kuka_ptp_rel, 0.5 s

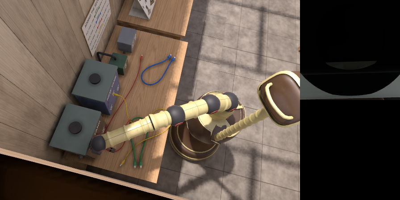R joints -47 54 15 25 -7 75 37, 651 619 153, 20 4 -98, 21 -98 0, 0. Torso joints 109. Base. Camera 347 668 1454, 11 -35 -93, -90 -43 5

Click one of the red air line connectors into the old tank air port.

PTP_REL {A1 0.10, A2 1.27, A3 -0.97, A4 -0.82, A5 -0.26, A6 0.49, A7 -0.16}
SET_base({forward -0.3, left -0.1, turn_left 0.05})
